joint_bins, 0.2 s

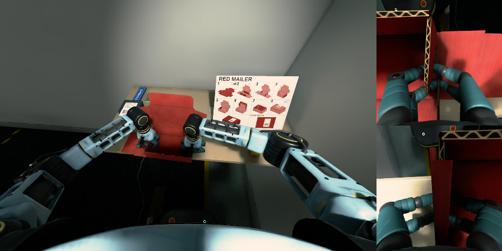R joints 59 17 -85 84 60 -84 -14, 439 -23 1, 0 -2 -100, 14 99 -2, 10, tips 19 -12 107, 19 14 106, -19 14 106, -19 -12 107. L joints 40 39 -55 92 54 -89 -58, 472 205 11, 0 -1 -100, 17 99 -1, 0, tips 18 -5 124, 19 -19 125, -19 -8 125, -19 7 125. Torso joints 724. Base. Head 0 52. Camera 125 1 617, 62 0 -79, 0 -100 0

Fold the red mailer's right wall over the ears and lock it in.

131 128 129 131 130 122 130 19 128 128 128 128 128 128 128 128 128 128 128 129 128 128 128 128 128 128 128 0 128 128 128 128 128 128 128 128 128 128 128 128 128 128 128 128 128 128
